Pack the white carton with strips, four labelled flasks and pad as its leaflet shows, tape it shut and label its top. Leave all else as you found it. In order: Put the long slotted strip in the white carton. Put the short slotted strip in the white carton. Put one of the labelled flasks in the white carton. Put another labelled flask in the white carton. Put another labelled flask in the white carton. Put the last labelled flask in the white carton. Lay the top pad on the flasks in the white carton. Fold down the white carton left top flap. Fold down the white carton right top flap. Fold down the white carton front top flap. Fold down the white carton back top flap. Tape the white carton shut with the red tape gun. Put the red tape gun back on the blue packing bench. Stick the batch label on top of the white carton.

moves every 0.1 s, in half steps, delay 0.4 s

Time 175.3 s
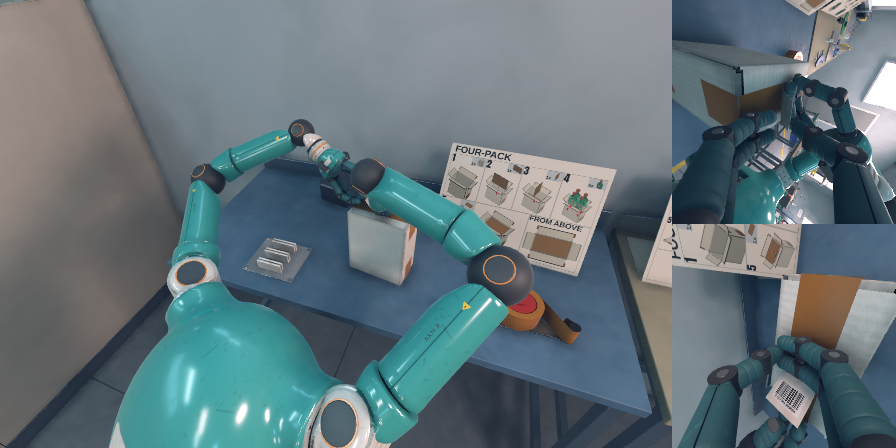C540 R529635429528574561478566429000t500491644i512501645m488499643e558602337 L508627433567550445550415483019t500519645i512482646m488482646e400626454

L464472505511468511500
L464472505509466510500
L463472507509466510500
Rm500509503 L463472507509468510500
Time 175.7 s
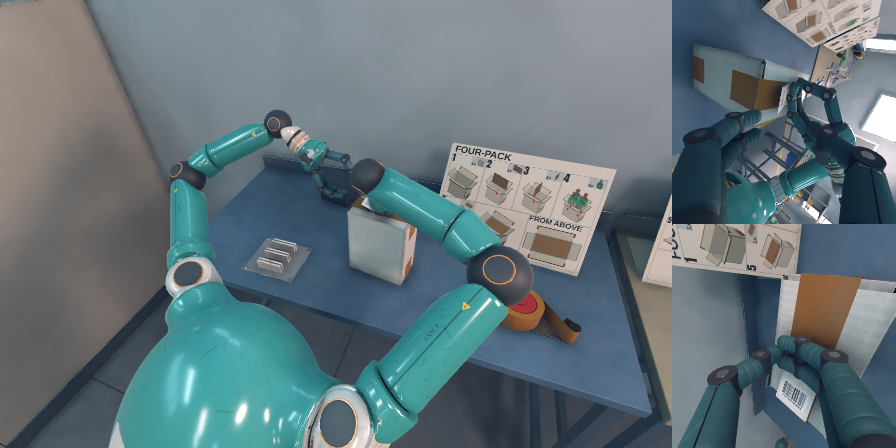C540 R529635429528574561478566429000t500491644i512501645m488499643e558602337 L499621436574558465558419490048t500533645i512468646m488468646e389621450

L463472507509468510500
L466472506509468510500
L470474506509470510500
L483486504506482507500
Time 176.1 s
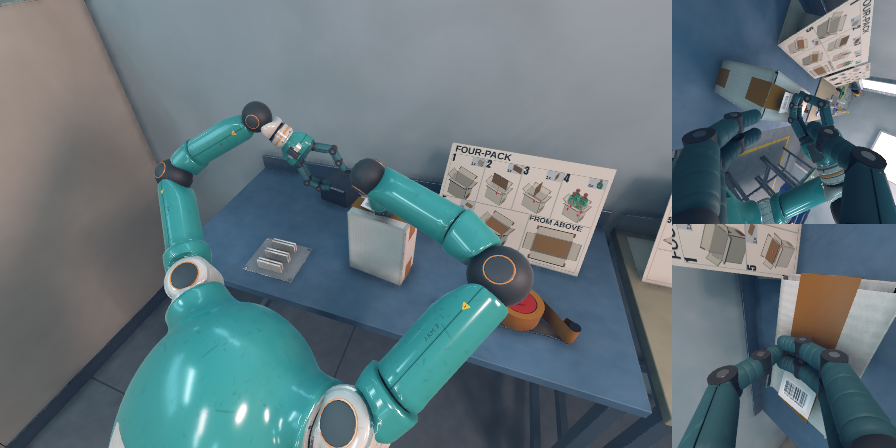C540 R529635429528574561478566429000t500491644i512501645m488499643e558602337 L491616438575565487565424500049t500534645i512467646m488467646e383617446

L495496502
L499502502500500500500
hold
hold
